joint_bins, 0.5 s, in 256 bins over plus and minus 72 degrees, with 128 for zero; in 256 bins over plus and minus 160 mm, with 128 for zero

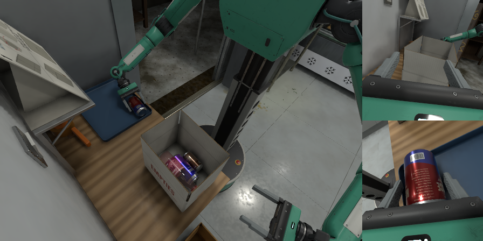R joints 3 38 -18 62 -78 75 -104, 427 -357 835, 3 82 -57, 97 -16 -18, 82. L joints 4 49 -14 79 144 -76 76, 516 358 1107, 23 -97 0, -97 -23 0, 90. Torso joints 909. Base. Camera 794 288 1667, -47 -39 -79, -72 69 9

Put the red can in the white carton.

128 128 128 128 128 128 129 174 128 128 128 128 128 128 128 208 128 128 128 128
